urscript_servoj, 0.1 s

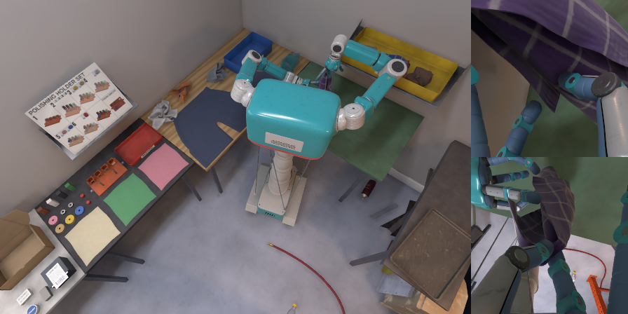R joints 88 47 -61 111 101 -100 -139, 386 -126 1192, 0 -1 -100, -74 -67 1, 0, tips 0 -4 124, 83 0 119, 0 5 128, -85 0 118. L joints 74 26 -104 82 -138 -29 -61, 419 -100 1017, -5 -98 -19, -100 6 -5, 26, tips 0 20 124, 90 0 114, 0 -20 123, -94 0 111. Torso joints 577. Base. Camera -792 -85 2350, 40 22 -89, 35 -93 -8
servoj([1.5280, 0.8188, -1.0646, 1.9396, 1.7549, -1.7429, -2.4187]) # right
rq_move(255) # right
set_thumb([0.000, -0.004, 0.124]) # right
set_index([0.083, 0.000, 0.119]) # right
set_middle([0.000, 0.005, 0.128]) # right
set_ring([-0.085, 0.000, 0.118]) # right
servoj([1.2987, 0.4622, -1.8223, 1.4289, -2.4041, -0.5114, -1.0715]) # left
rq_move(202) # left
set_thumb([0.000, 0.020, 0.124]) # left
set_index([0.090, 0.000, 0.114]) # left
set_middle([0.000, -0.020, 0.123]) # left
set_ring([-0.094, 0.000, 0.111]) # left
set_torso([0.577])
set_base([0.000, 0.000, 0.0000])

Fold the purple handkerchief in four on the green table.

set_thumb([0.000, 0.016, 0.112]) # right
set_index([0.085, 0.000, 0.117]) # right
set_middle([0.000, -0.026, 0.107]) # right
rq_move(201) # left
set_index([0.094, 0.000, 0.110]) # left
set_ring([-0.096, 0.000, 0.108]) # left
set_base([0.000, 0.000, -0.0004])
